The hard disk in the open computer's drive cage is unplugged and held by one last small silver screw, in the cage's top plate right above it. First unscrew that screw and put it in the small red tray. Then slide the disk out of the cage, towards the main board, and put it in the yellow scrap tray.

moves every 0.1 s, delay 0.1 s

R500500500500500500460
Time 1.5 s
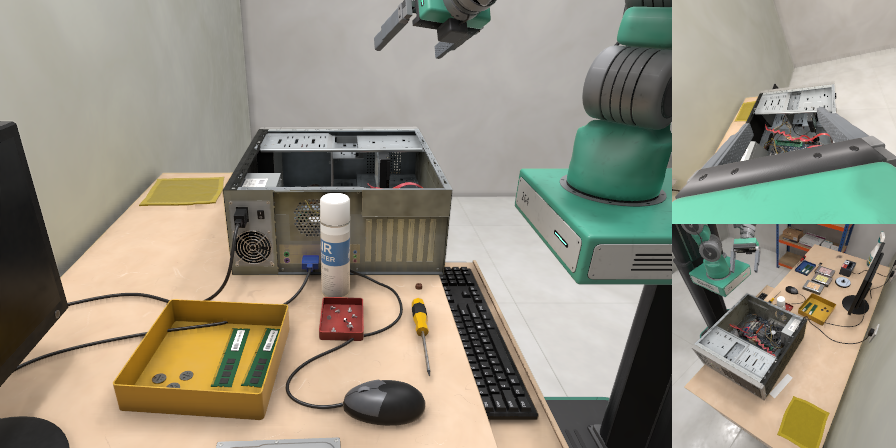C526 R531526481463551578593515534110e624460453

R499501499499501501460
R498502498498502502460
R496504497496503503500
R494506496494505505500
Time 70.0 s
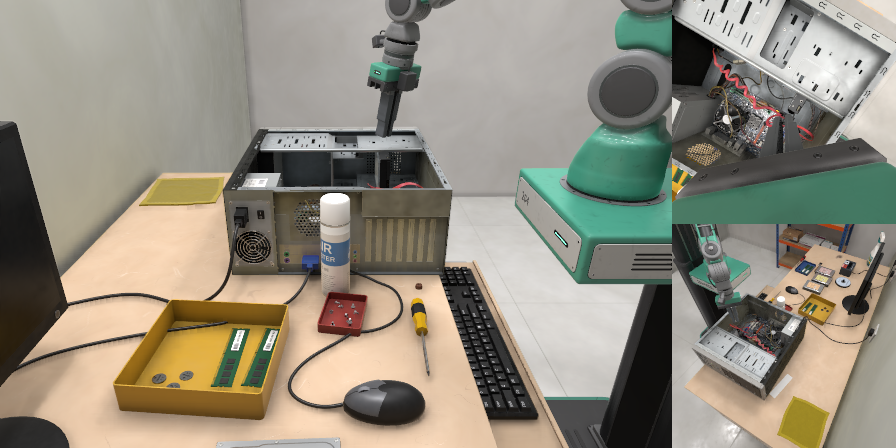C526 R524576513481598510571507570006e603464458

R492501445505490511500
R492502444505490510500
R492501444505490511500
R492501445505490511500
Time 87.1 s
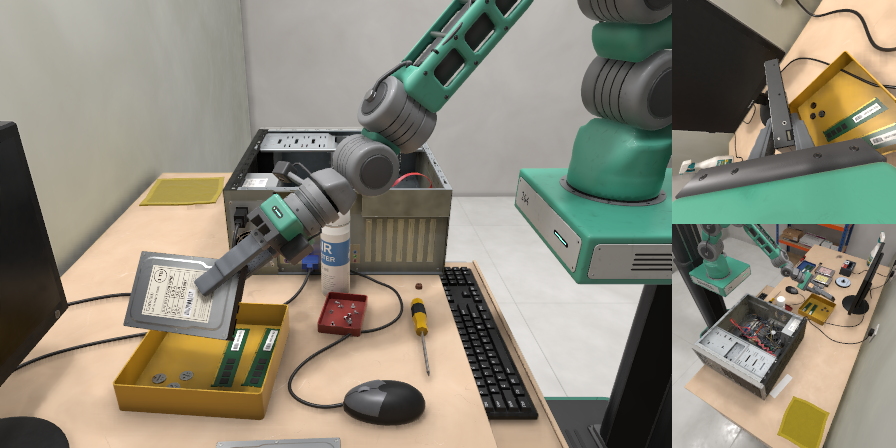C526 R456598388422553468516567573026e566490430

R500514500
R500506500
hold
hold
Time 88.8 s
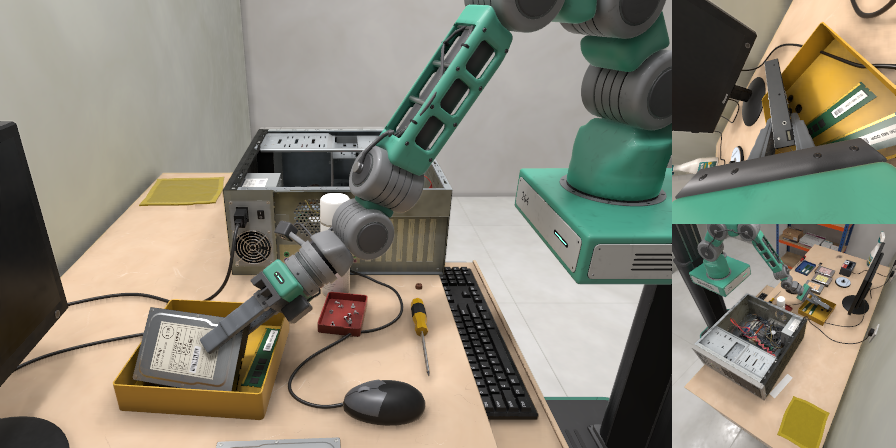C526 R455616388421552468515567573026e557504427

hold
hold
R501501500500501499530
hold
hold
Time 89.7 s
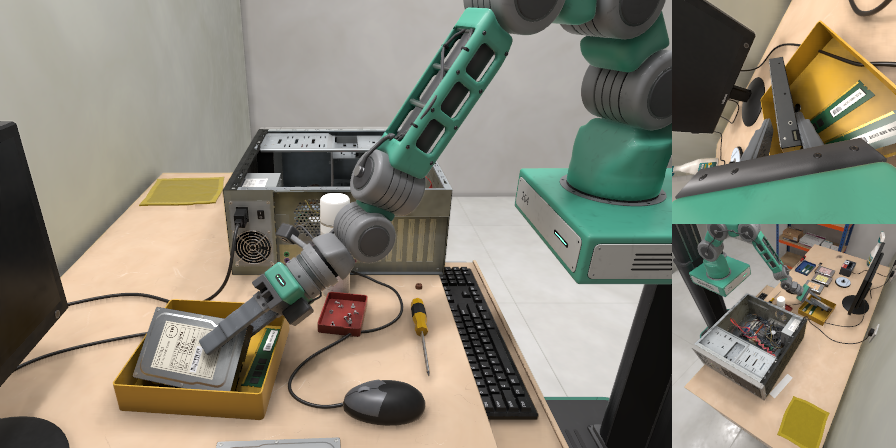C526 R455617388421552469516567572054e557504427

hold
R500500502
R500501505500501500500
R501503509500502500500
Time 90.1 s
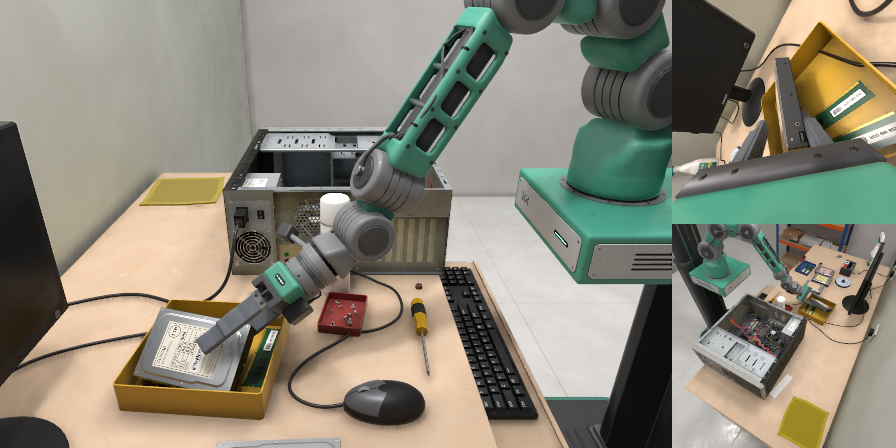C526 R455617389421552469516567572056e557504427

R501506512500503500500
R501506514500503500500
R500505515500504500500
R498502515501504500500
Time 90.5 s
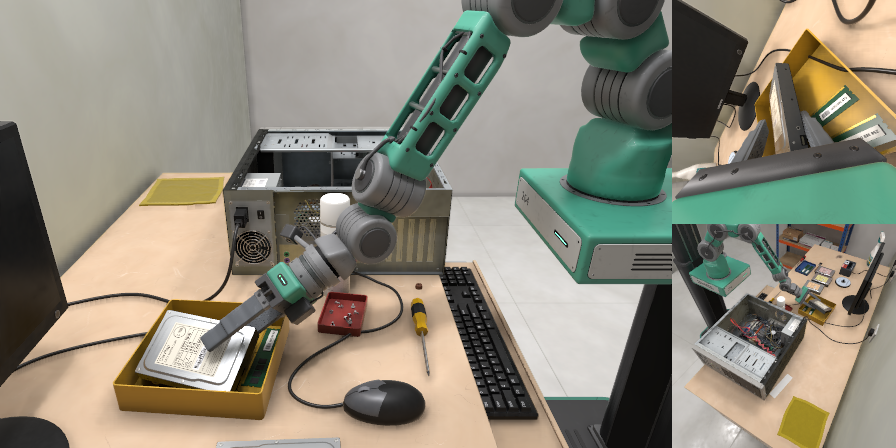C526 R455619393420552472519568571056e557505428

R498501515501504500500
R498500515500504500500
R498499514500504500500
R499499513500503500500
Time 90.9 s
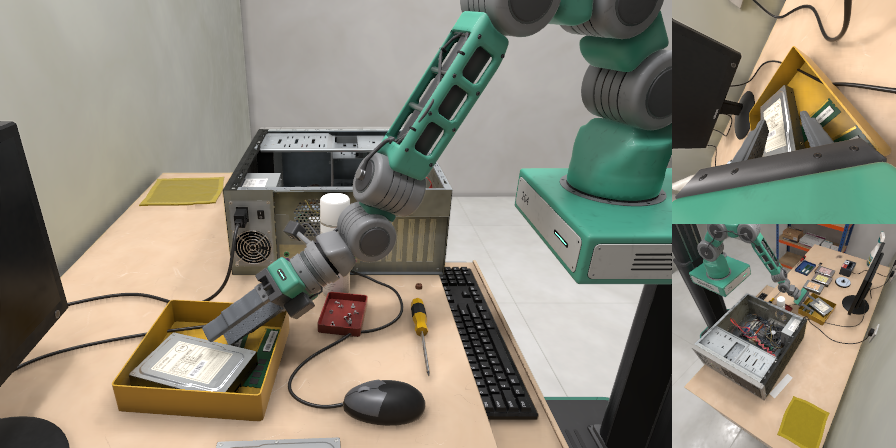C526 R454620400418552477523567570056e557504429

R500497512500503500500
R502492509
R502486505500502500500
R505479504500503500500
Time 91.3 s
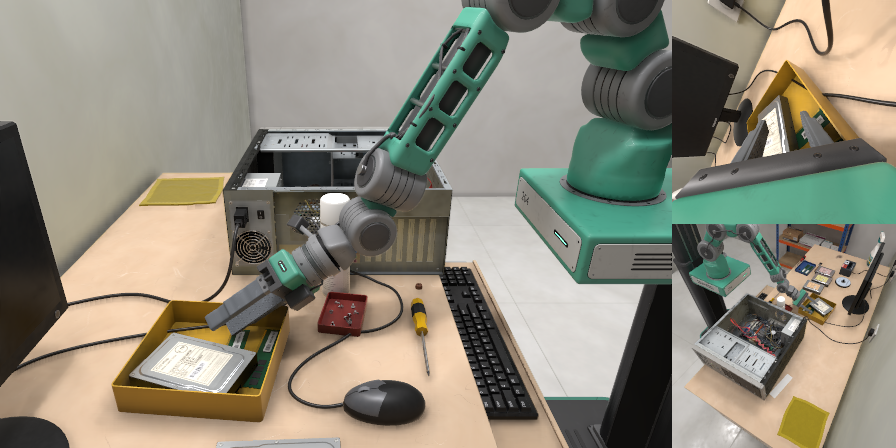C526 R455617404417552480525567569056e558501431

R511473504500505500500
R518469507500508500500
R524468509500511500500
R528470510500512500500
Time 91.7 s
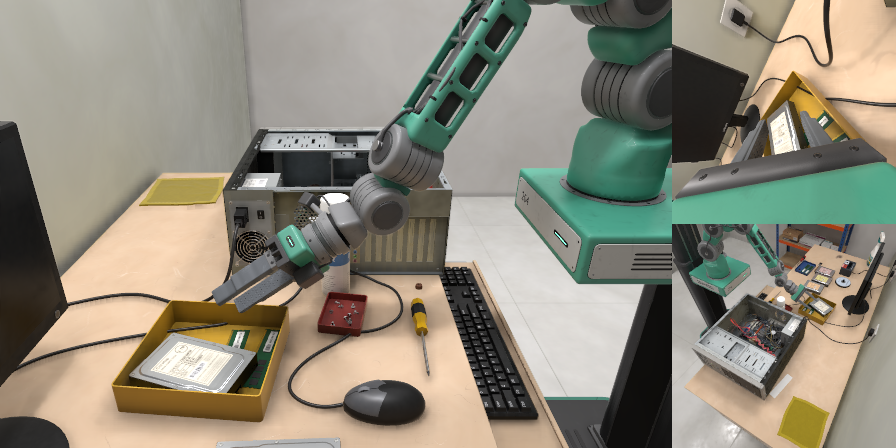C526 R460606406416552487531568567056e567491429

R530472510501510500500
R527476509501507500500
R521481507
R514487505
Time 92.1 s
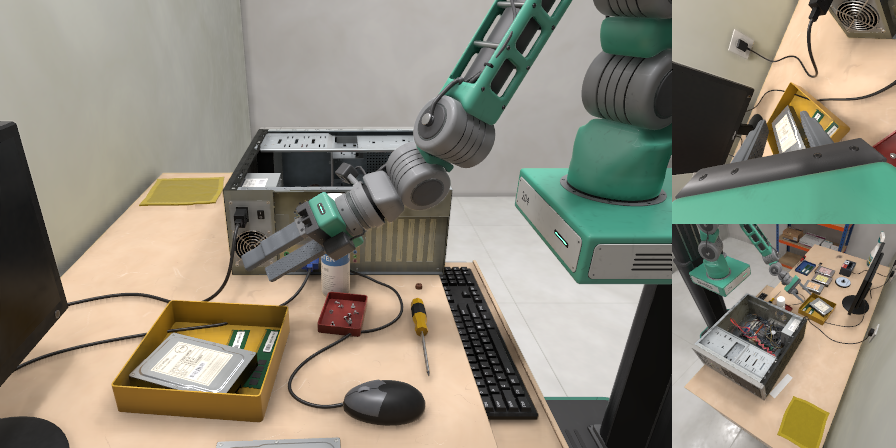C526 R472595410415552497539567563056e579482428

R508492503
R504496501
hold
hold
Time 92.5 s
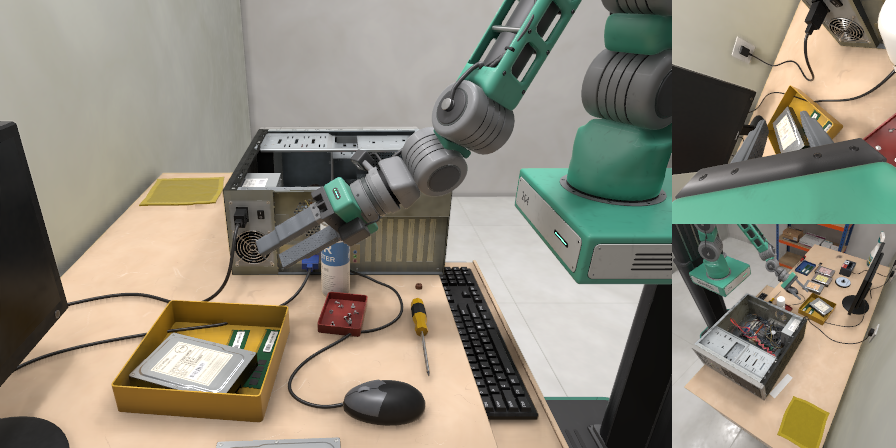C526 R475592411415552497539567563056e581480429

hold
hold
hold
hold
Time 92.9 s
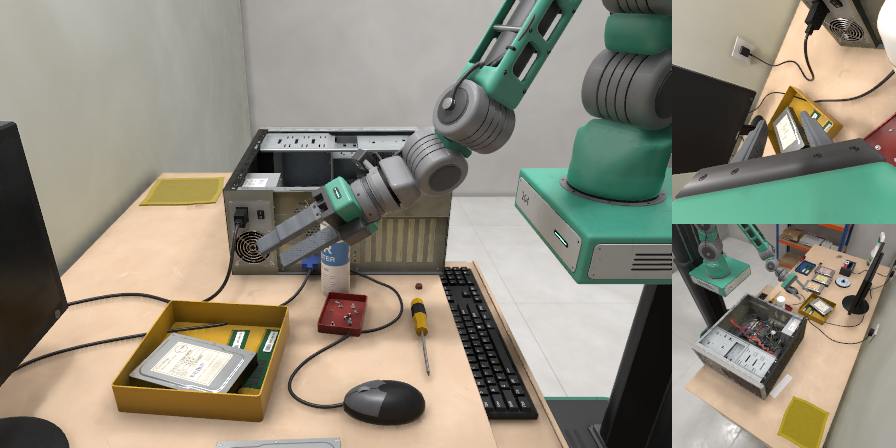C526 R475592411415552498539567563056e581480429

hold
hold
hold
hold
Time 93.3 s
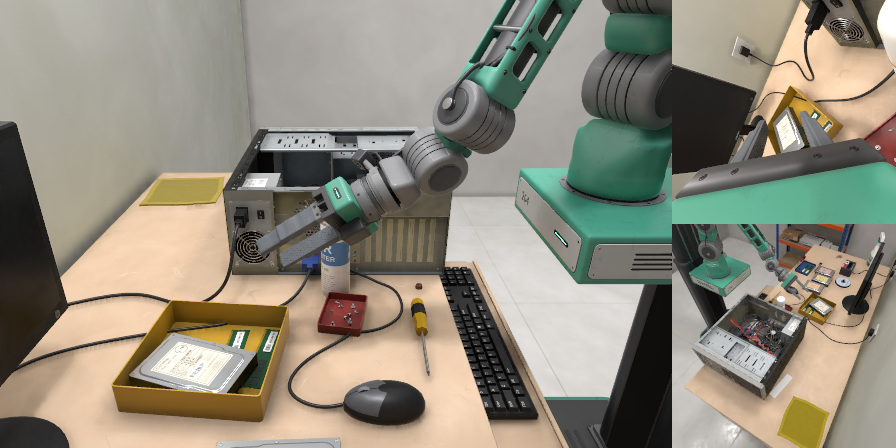C526 R475592411415552498539567563056e581480429

done
